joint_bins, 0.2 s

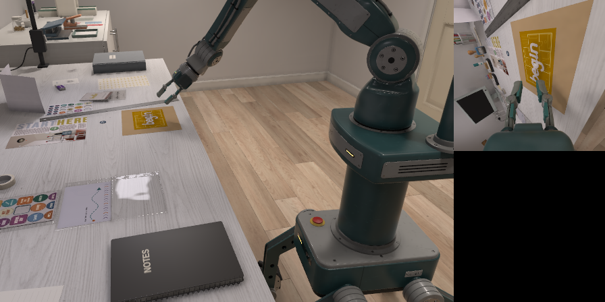R joints 36 48 96 -84 -31 -38, 599 -301 71, 74 8 -67, -67 -5 -74, 23. Base. Camera 542 860 476, -11 -88 -46, -99 12 0

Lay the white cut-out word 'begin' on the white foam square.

129 118 133 116 127 139 182 128 128 128
